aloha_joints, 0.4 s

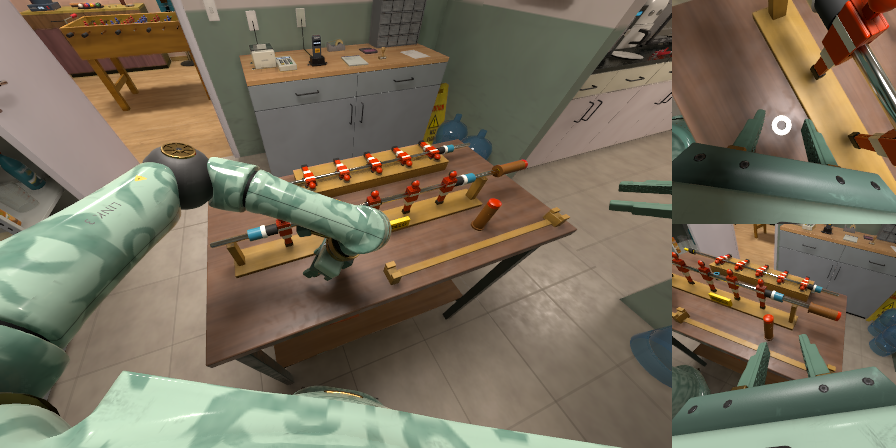R joints 24 67 3 75 139 -87 -55, 514 -507 222, 62 60 -51, 78 -56 29, 42. L joints 87 9 -108 100 121 -132 39, 395 94 46, 12 51 -85, 97 -24 0, 52. Torso joints 370. Base. Head 7 50. Camera 131 9 522, 63 8 -77, 12 -99 0
[1.512, 0.156, -1.881, 1.746, 2.108, -2.299, 0.678, 0.47, 0.421, 1.173, 0.056, 1.305, 2.419, -1.519, -0.958, 0.38, 0.370, 0.000, 0.000, 0.000, 0.120, 0.879]

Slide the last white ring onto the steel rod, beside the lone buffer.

[1.436, 0.154, -1.881, 1.696, 2.011, -2.269, 0.637, 0.47, 0.422, 1.172, 0.055, 1.304, 2.419, -1.519, -0.958, 0.38, 0.370, 0.000, 0.000, 0.000, 0.122, 0.879]
